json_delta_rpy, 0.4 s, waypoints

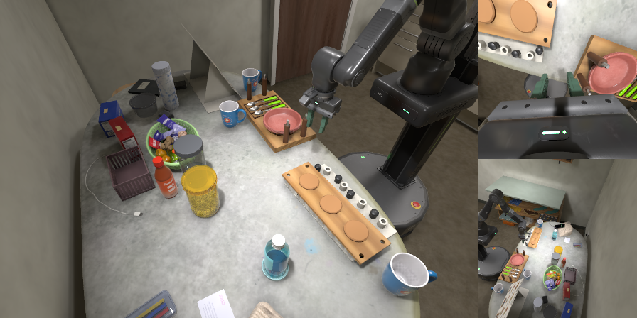R 559 21 165, -1 -1 -100, 37 -93 1, 37. Base. Camera 1053 553 748, -25 -64 -73, -91 41 -5

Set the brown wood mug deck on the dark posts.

{"arm": {"position": {"x": 37.1, "y": 109.7, "z": -8.7}, "rotation": {"roll": 0.5, "pitch": -0.3, "yaw": -8.5}, "grip": 0.80}, "base": {"forward": -0.1, "left": 0.0, "turn_left": 0.0}}
